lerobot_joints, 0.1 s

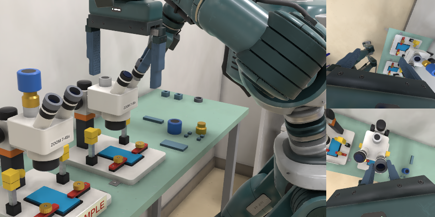R joints 116 13 -93 120 -92 98 95, 371 -24 270, 48 -17 -86, 10 -96 25, 34. L joints 150 76 -118 113 -64 112 -71, 329 366 352, 1 0 -100, 94 -35 1, 110. Torso joints 362. Base. Camera 175 1018 541, 12 -93 -35, -99 -15 4
{"right_j1.pos": 115.9, "right_j2.pos": 13.3, "right_j3.pos": -93.0, "right_j4.pos": 120.2, "right_j5.pos": -91.6, "right_j6.pos": 97.7, "right_j7.pos": 94.9, "right_grip.pos": 31, "left_j1.pos": 150.3, "left_j2.pos": 75.8, "left_j3.pos": -117.9, "left_j4.pos": 113.2, "left_j5.pos": -64.4, "left_j6.pos": 112.3, "left_j7.pos": -71.4, "left_grip.pos": 100, "t1.pos": 361.9, "forward.pos": 0.0, "left.pos": 0.0, "turn_left.pos": 0.0}

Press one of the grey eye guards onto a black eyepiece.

{"right_j1.pos": 115.2, "right_j2.pos": 13.6, "right_j3.pos": -93.6, "right_j4.pos": 120.2, "right_j5.pos": -92.3, "right_j6.pos": 97.1, "right_j7.pos": 94.8, "right_grip.pos": 0, "left_j1.pos": 150.3, "left_j2.pos": 75.8, "left_j3.pos": -117.9, "left_j4.pos": 113.2, "left_j5.pos": -64.5, "left_j6.pos": 112.3, "left_j7.pos": -71.4, "left_grip.pos": 100, "t1.pos": 362.0, "forward.pos": 0.0, "left.pos": 0.0, "turn_left.pos": 0.0}
